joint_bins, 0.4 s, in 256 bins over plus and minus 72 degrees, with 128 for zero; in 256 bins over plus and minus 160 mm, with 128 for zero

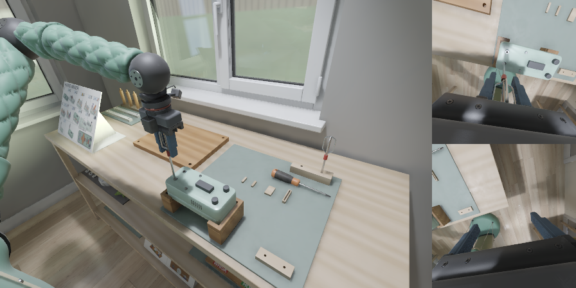R joints -3 118 22 115 -57 93 -148, 564 -478 317, 0 0 -100, 0 -100 0, 110. L joints 136 42 -111 130 123 -79 83, 514 104 233, 0 1 -100, 9 -100 -1, 34. Torso joints 452. Base. Camera 263 -335 553, 60 59 -54, 67 -74 -7

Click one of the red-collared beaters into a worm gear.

128 128 128 128 128 128 128 255 128 128 126 129 127 130 128 0 128 128 128 128
